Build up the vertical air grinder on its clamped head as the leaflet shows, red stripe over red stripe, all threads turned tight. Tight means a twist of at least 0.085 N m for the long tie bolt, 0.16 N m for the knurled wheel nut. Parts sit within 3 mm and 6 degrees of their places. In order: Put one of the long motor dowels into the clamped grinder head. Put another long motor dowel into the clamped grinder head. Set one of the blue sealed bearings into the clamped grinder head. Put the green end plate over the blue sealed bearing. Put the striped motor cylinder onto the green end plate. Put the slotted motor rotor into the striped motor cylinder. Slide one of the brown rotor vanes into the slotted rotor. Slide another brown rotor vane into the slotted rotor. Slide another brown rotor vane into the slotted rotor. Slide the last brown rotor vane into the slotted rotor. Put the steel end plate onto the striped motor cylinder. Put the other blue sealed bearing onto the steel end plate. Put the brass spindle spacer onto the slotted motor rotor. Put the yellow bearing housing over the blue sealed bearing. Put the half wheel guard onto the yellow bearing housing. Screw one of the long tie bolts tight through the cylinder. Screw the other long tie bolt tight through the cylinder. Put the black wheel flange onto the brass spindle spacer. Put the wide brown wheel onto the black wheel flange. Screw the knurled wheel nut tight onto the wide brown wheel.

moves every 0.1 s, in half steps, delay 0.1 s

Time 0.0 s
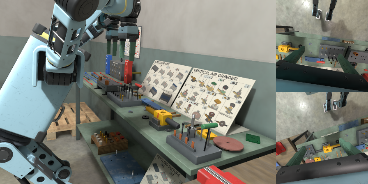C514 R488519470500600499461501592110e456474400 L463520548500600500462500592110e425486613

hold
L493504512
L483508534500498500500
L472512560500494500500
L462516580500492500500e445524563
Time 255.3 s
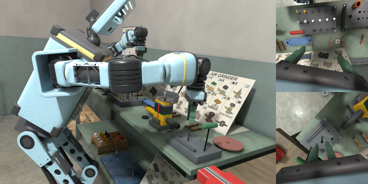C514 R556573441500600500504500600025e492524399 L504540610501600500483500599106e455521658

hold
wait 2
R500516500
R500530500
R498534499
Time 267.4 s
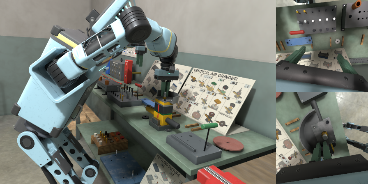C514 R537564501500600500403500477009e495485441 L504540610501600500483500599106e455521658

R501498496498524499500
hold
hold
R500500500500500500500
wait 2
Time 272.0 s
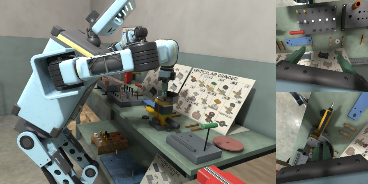C514 R536564501500600500548500588009e506512430 L504540610501600500483500599106e455521658

R502500494499618497500
R502500494499616497500
R502498494501616498500e493478502
R502498494499616497500
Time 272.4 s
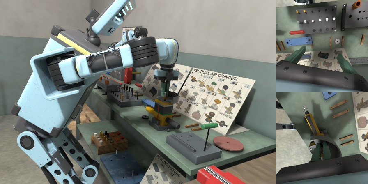C514 R537564501500600500598500521009e505509431 L504540610501600500483500599106e455521658

R502498494499616497500
R500498494499616497500
R500498494499616497500e490472505
R500498494499616497500
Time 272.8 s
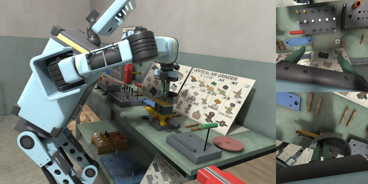C514 R537564501500600500580500440009e504505431 L504540610501600500483500599106e455521658

R500498494499616497500
R500498494499616497500e488472509
R500498494499616497500
R500498494499616497500
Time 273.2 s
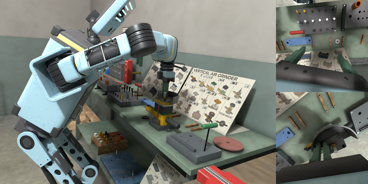C514 R537564501500600500508500400009e502499433 L504540610501600500483500599106e455521658

R500498494501616498500e485466512
R500498494501616498500
R500498494499616497500
R500498494499616497500
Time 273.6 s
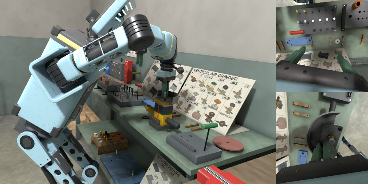C514 R537564501500600501430501428009e499493435 L504540610501600500483500599106e455521658

R500498494499616497500
R500498494501612498500
R502498494500574500500
R502498494498530499500
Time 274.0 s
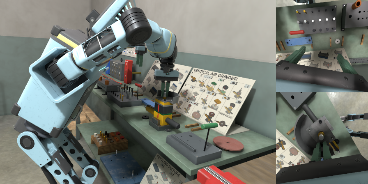C514 R537564501500600501400500500009e496487439 L504540610501600500483500599106e455521658

hold
hold
R500500500500500500500
hold
hold
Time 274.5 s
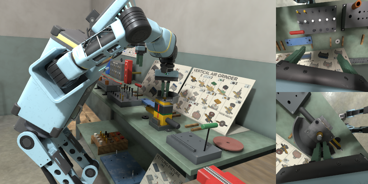C514 R537564501500600500400500506009e496487439 L504540610501600500483500599106e455521658

hold
R501500496498452499510e513524481
R502498494497404501500
R501498496499388502500
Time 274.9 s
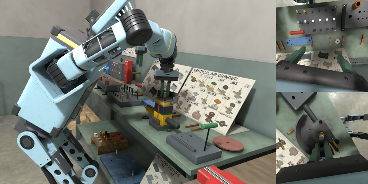C514 R537564500501600500402500482019e497488438 L504540610501600500483500599106e455521658

R500500500499386502500
R499500502499384502500
R500500500499386502500
R500500500499386502500
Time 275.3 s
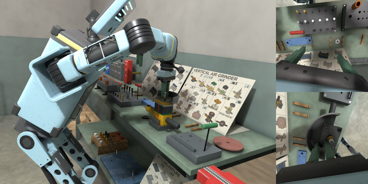C514 R537564500500600500449500414019e500496434 L504540610501600500483500599106e455521658

R500500500497384501500
R500500500497384501500
R500500500499386502500e507520494
R500500500499386504500
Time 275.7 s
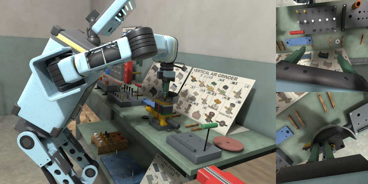C514 R537564500501600499532499405019e503502432 L504540610501600500483500599106e455521658

R499500502499384504500
R500500500499384502500
R500500500499386502500e504514495
R500500500499386502500
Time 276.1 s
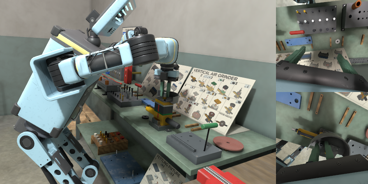C514 R537564500500600499593499463019e504507431 L504540610501600500483500599106e455521658

R500500500499386502500
R500500500499388502500e503514497
R500500500499392502500e500500500
R500500500499392504500
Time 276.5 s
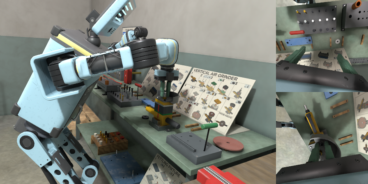C514 R537564500501600500590500544019e505510430 L504540610501600500483500599106e455521658

R500498500499388504500
R500500500499386502500
R500500500499384502500
R500500500499384502500e504512501
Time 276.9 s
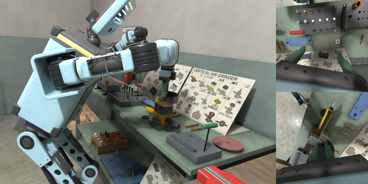C514 R537564500500600500527500596019e506513430 L504540610501600500483500599106e455521658

R500500500499386502500
R500500500499386502500
R500500500497388501500
R500500500497424501500e501502503
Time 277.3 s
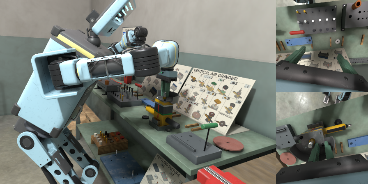C514 R537564500500600500445500584019e507516430 L504540610501600500483500599106e455521658

R500500500500468500500
hold
hold
R500500500500550500481
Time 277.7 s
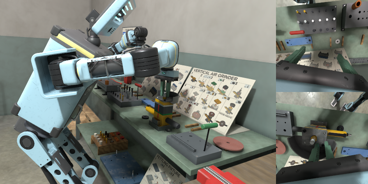C514 R537564500501600500426501568019e507516430 L504540610501600500483500599106e455521658

R500500500501596498500
R500500500501614498500
R504500495501616498500e497482503
R504500495501616498500
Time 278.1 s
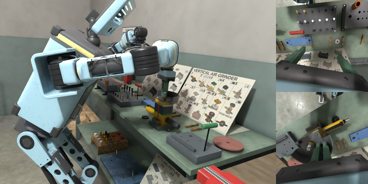C514 R536564500500600500484500599008e507515430 L504540610501600500483500599106e455521658

R504500495499618496500
R505500493499618496500e494482498
R505500493499616497500e492474499
R505500491499616497500
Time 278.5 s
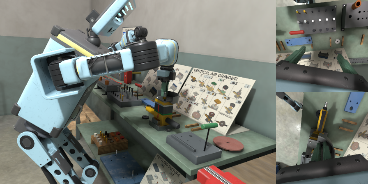C514 R536564501500600500564500576008e506512430 L504540610501600500483500599106e455521658

R503500491499618497500
R503500491499618497500
R502500490499616497500
R502500490497616497500e490472503
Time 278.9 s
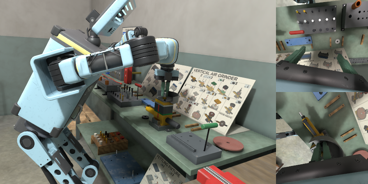C514 R537564501500600501600500501008e505508431 L504540610501600500483500599106e455521658

R502500490497618497500e490470505
R500498489496618499500e492476505
R500498489498616499500e491474507
R500498489498616499500
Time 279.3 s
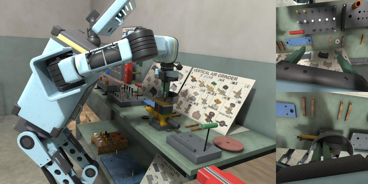C514 R537564501500600501565500424008e503503432 L504540610501600500483500599106e455521658

R499498491499616497500
R499498491496616499500
R499498491498616499500e487468512
R499498491498616499500
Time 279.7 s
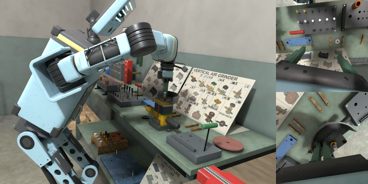C514 R537564501500600500485500401008e501499433 L504540610501600500483500599106e455521658

R498498493499616497500
R498498493499618497500
R498498493498618499500
R500498494498616499500e484466522
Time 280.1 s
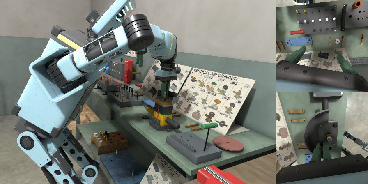C514 R537564500500600500415501447008e499492435 L504540610501600500483500599106e455521658

R500498494499608497500
R500498494499568497500
R502498494498526499500
hold
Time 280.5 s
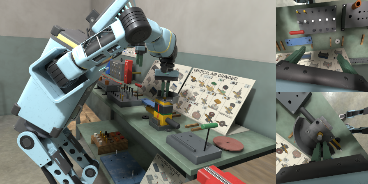C514 R537564500500600500400500506008e496487439 L504540610501600500483500599106e455521658

hold
R500500500500500500500
hold
hold
hold
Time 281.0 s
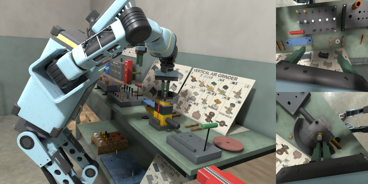C514 R537564500500600500400500507008e496487439 L504540609501600500483500599106e455521658

R501500496497452501510
R502498494497404501500e521542472
R501498496499386502500
R501500498499386502500
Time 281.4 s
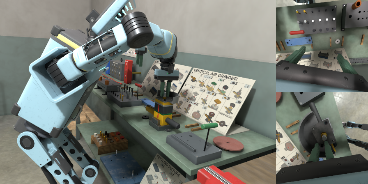C514 R537564500500600499407500463018e498491437 L504540610501600500483500599106e455521658

R499500502499384502500
R499500502499384502500
R500500500499384504500
R500500500499384504500e508520495
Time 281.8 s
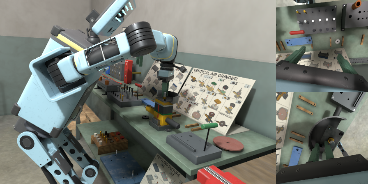C514 R537564500500600499468500405018e501498433 L504540610501600500483500599106e455521658

R500502500499386502500
R500500500499386502500
R499500502499384502500
R499500502499384502500
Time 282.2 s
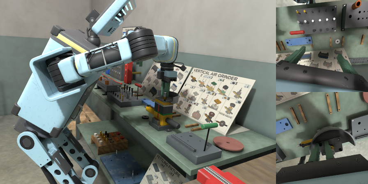C514 R537564500500600499551499414018e503503431 L504540610501600500483500599106e455521658

R500500500499384502500e506518496
R500500500499384504500
R500500500499386504500
R500502500499386504500e503514497
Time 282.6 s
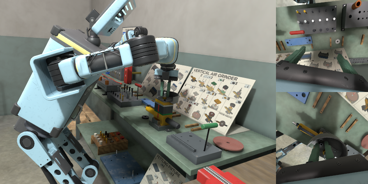C514 R537564500500600499599500483018e505508431 L504540610501600500483500599106e455521658

R500500500499390502500e499500497
R500500500499392502500
R500500500499392502500
R500500500499388504500
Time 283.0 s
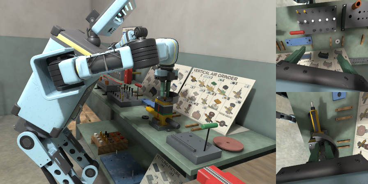C514 R537564500500600499579500561018e505510430 L504540610501600500483500599106e455521658

R500500500499386502500e504510501
R500500500499384502500
R500500500499384502500
R500500500499384504500
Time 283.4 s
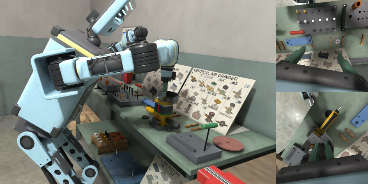C514 R537564500501600500506500600018e506513430 L504540610501600500483500599106e455521658

R500500500499384504500
R499500502499388502500e502508501
R500502500499424502500
R500500500500470500500
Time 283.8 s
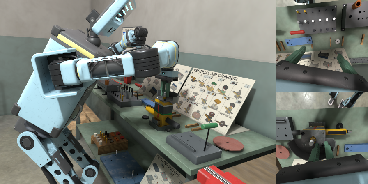C514 R537564500500600500431500572018e507517430 L504540610501600500483500599106e455521658

R500500500500494500500
hold
hold
R500500500501548498482
R500500500501596498500
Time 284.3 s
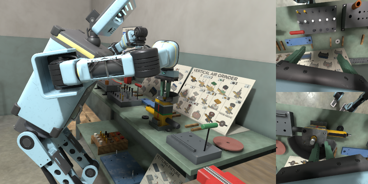C514 R537564500500600499426500568018e507517430 L504540610501600500483500599106e455521658

R501500498501614498500
R504500495499616497500e496482501
R504500495499618497500
R504500495499618497500
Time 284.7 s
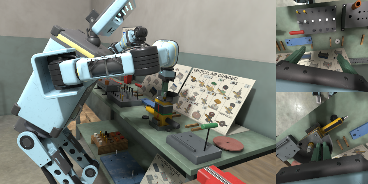C514 R536564500500600500494500600008e506515430 L504540610501600500483500599106e455521658

R505500493499616496500e494482498
R505500493499616496500e494478500
R505500491499618497500e494480500
R503500491499618497500e493476502
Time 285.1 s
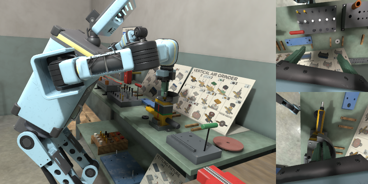C514 R536564501500600500572500570008e506511430 L504540610501600500483500599106e455521658

R503500491499618497500
R502500490499616497500
R502500490497616497500
R502500490496616499500e492474505
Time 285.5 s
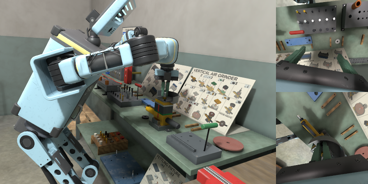C514 R537564501500600501600500490008e504507431 L504540610501600500483500599106e455521658

R500500489498618499500e490472505
R500500489498618499500e490474505
R500500489498616499500
R497500490496616499500
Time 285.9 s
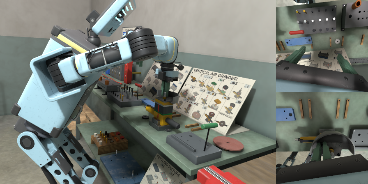C514 R537564501500600501557501418008e503502432 L504540610501600500483500599106e455521658

R497500490496616499500
R497500490498616499500e488470509
R497500490499616497500e488468510
R498500493499616497500e487470512
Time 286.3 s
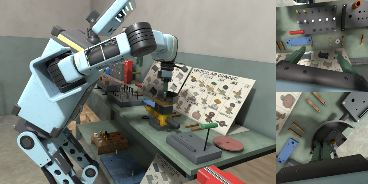C514 R537564501500600500475501403008e501497433 L504540610501600500483500599106e455521658

R498500493498616499500
R498500493498618499500
R498500493498618499500e483466517
R500500494499608497500
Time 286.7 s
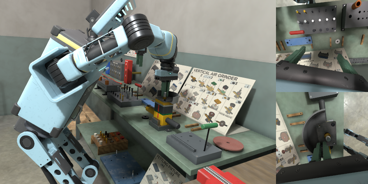C514 R537564500500600500410500456008e498492436 L504540610501600500483500599106e455521658

R500500494499568497500
R502500494498526499500
hold
hold
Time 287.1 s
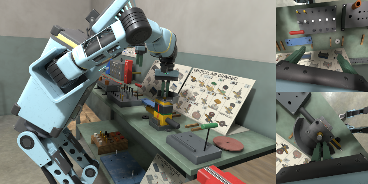C514 R537564500500600500400500506008e496487439 L504540610501600500483500599106e455521658

R501500498500500500500
hold
hold
hold
R500500500500500500500
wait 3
R501500496498450499510
R501500496497402501500
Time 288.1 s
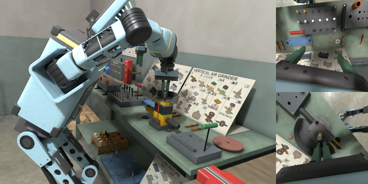C514 R537564500500600500400500507008e496487439 L504540610501600500483500599106e455521658

R501500496499386504500
R501500498499386502500
R500500500499386502500
R499500502499384502500e510522491
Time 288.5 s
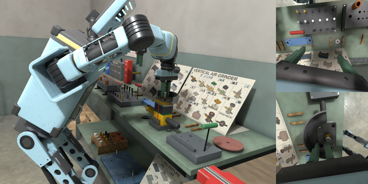C514 R537564500500600499424500435018e499493435 L504540610501600500483500599106e455521658

R500500500499384502500
R500500500499384502500
R500502500499386504500
R500500500499386504500
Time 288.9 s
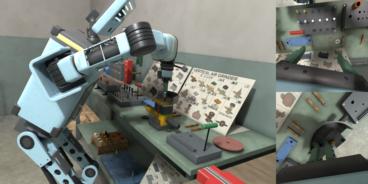C514 R537564500501600500501500400018e501499432 L504540610501600500483500599106e455521658

R500500500499384502500e507518494
R500500500499384502500
R497500501499384502500
R500502500499386502500
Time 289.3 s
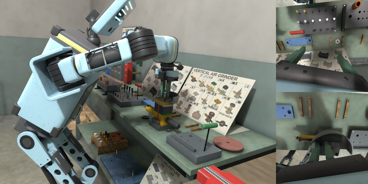C514 R537564500500600499576499435018e503504431 L504539610501600500483500599106e455521658

R500500500499384502500
R500500500499384504500e504514499
R500500500499384504500
R499500502499386502500
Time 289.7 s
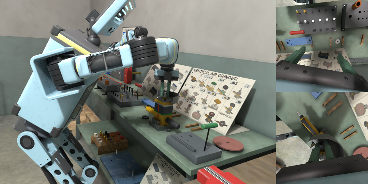C514 R537564500500600499599500516018e505509430 L504540610501600500483500599106e455521658

R500500500499386502500
R500500500499384502500e503514497
R500500500499384502500
R500500500499384502500
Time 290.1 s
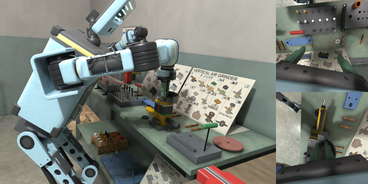C514 R537564500500600499552500585018e506512430 L504540610501600500483500599106e455521658

R500502500499384504500
R500500500499384504500e502508501
R499500502499384502500
R500500500499394502500
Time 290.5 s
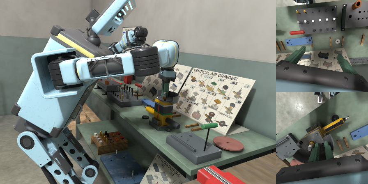C514 R537564500500600500469500595018e507515430 L504540610501600500483500599106e455521658

R500500500499434502500
R502500501500476500500
hold
hold
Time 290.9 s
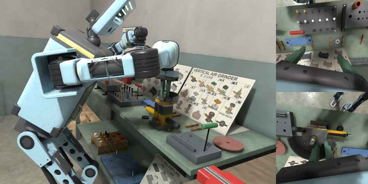C514 R537564500500600500426500567018e507517430 L504540610501600500483500599106e455521658

R500500500501548498482
R500500500501596498500
R498500499501614498500e496480501
R502500494499616497500
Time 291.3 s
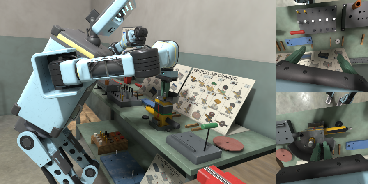C514 R536564500500600500453500588008e507517430 L504540610501600500483500599106e455521658

R502500494501616498500
R502500494501616498500
R502500494499616497500e496484501
R502500494499616497500
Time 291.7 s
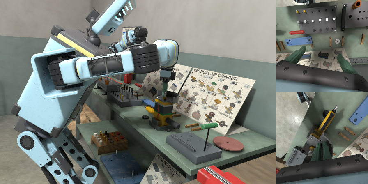C514 R536564501500600500536500593008e506514430 L504540610501600500483500599106e455521658

R503500492499616497500e492478497
R503500492499616497500e493476502
R503500492499616497500e493478502
R501498492499616497500e493478502
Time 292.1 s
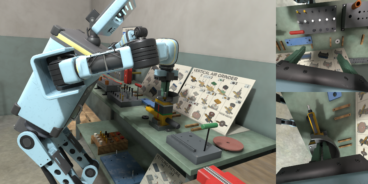C514 R537564501500600500594500533008e505509430 L504540610501600500483500599106e455521658

R501498492499616497500e493478502
R501498492499618497500e492476504
R501498492498618499500e492478504
R501498492498616499500e492476505
